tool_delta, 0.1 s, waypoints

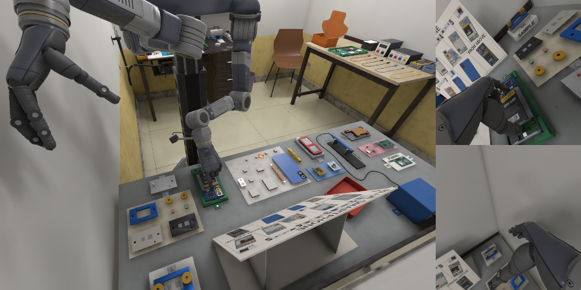R -217 183 261, 54 82 -21, -55 15 -82, 96, tips 15 -12 123, 21 106 124, 4 106 125, -13 107 122, -28 104 102. L -35 624 481, 5 100 2, -35 0 94, 57, tips 15 2 124, 15 -96 125, 6 -44 68, -10 -42 59, -22 -40 54. Base. Camera 654, 0 68 73, 100 -1 0

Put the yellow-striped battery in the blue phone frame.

R501500500500500500500 L500500494501500499501t500501500i500499500m500500506r500501502l500501504 B499500500
